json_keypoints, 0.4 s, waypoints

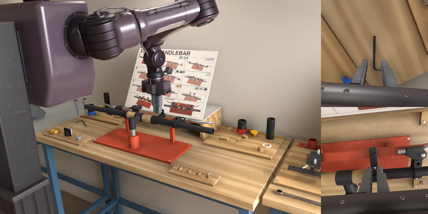R 459 -120 146, 0 0 -100, -1 -100 0, 8. L 487 368 52, -5 -7 -100, -83 56 0, 27. Base. Camera -479 -784 545, 78 54 -32, 55 -83 -5
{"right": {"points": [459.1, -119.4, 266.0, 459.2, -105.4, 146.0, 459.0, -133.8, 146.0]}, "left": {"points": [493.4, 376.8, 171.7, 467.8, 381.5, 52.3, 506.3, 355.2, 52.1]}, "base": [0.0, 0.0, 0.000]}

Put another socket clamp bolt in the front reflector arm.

{"right": {"points": [459.0, -119.5, 260.7, 459.1, -109.4, 140.7, 458.9, -129.8, 140.7]}, "left": {"points": [493.6, 376.1, 171.8, 467.9, 380.8, 52.4, 506.4, 354.5, 52.1]}, "base": [0.0, 0.1, 0.001]}
